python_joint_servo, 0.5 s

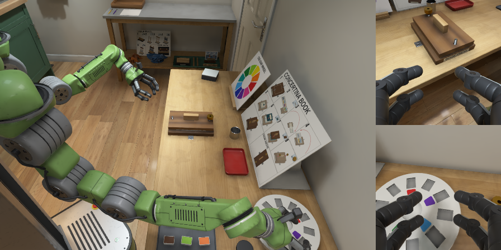R joints 59 10 61 43 45 -81 87, 498 -724 892, 65 -41 -64, -53 -85 1, 42, tips 18 -29 147, 18 29 147, -18 29 146, -18 -29 146. L joints 10 -15 96 24 91 -112 54, 572 79 898, 26 -77 -58, -95 -32 0, 42, tips 18 29 147, 18 -29 146, -18 -29 146, -18 29 147. Torso joints 565. Base. Camera 92 -711 1539, 50 54 -68, 75 -66 3
right.servo_j([1.028, 0.169, 1.064, 0.758, 0.779, -1.414, 1.516])
right.gripper.move(0.042)
right.move_thumb(0.018, -0.029, 0.147)
right.move_index(0.018, 0.029, 0.147)
right.move_middle(-0.018, 0.029, 0.146)
right.move_ring(-0.018, -0.029, 0.146)
left.servo_j([0.179, -0.263, 1.684, 0.414, 1.585, -1.962, 0.937])
left.gripper.move(0.042)
left.move_thumb(0.018, 0.029, 0.147)
left.move_index(0.018, -0.029, 0.146)
left.move_middle(-0.018, -0.029, 0.146)
left.move_ring(-0.018, 0.029, 0.147)
torso.move(0.565)
base.move(0.000, 0.000, 0.000)

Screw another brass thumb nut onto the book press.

right.servo_j([1.167, 0.542, 0.777, 0.524, 0.714, -1.193, 1.413])
right.move_middle(-0.018, 0.028, 0.146)
left.servo_j([0.180, -0.262, 1.683, 0.412, 1.586, -1.963, 0.937])
left.move_thumb(0.018, 0.029, 0.146)
left.move_index(0.018, -0.029, 0.147)
